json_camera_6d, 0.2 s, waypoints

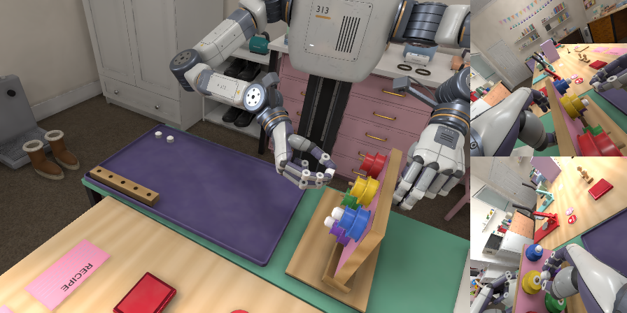R 177 29 591, 86 42 -29, -51 78 -37, 12, tips 14 33 124, 23 61 125, 6 61 125, -10 43 56, -22 42 51. L 298 69 554, -31 85 42, 43 -27 86, 46, tips 15 -16 124, 24 -77 125, 7 -77 125, -10 -40 66, -21 -39 59. Base. Camera 535, 6 -79 -60
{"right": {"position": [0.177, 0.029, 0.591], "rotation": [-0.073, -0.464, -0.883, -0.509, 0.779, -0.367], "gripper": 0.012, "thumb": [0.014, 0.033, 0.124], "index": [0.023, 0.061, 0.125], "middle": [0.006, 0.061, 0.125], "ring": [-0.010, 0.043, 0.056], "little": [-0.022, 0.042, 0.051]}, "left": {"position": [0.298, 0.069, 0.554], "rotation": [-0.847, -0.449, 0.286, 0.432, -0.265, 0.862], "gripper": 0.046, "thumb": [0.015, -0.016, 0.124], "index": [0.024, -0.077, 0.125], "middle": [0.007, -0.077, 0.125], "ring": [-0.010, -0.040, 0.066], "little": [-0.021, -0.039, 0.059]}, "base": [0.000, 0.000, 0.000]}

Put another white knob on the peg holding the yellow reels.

{"right": {"position": [0.183, 0.032, 0.591], "rotation": [-0.072, -0.465, -0.882, -0.512, 0.777, -0.367], "gripper": 0.000, "thumb": [0.014, 0.040, 0.123], "index": [0.023, 0.059, 0.124], "middle": [0.006, 0.058, 0.123], "ring": [-0.010, 0.043, 0.056], "little": [-0.021, 0.042, 0.051]}, "left": {"position": [0.298, 0.068, 0.554], "rotation": [-0.849, -0.451, 0.276, 0.423, -0.267, 0.866], "gripper": 0.047, "thumb": [0.015, -0.015, 0.124], "index": [0.024, -0.077, 0.125], "middle": [0.007, -0.077, 0.125], "ring": [-0.010, -0.040, 0.066], "little": [-0.021, -0.039, 0.059]}, "base": [0.000, 0.001, 0.000]}
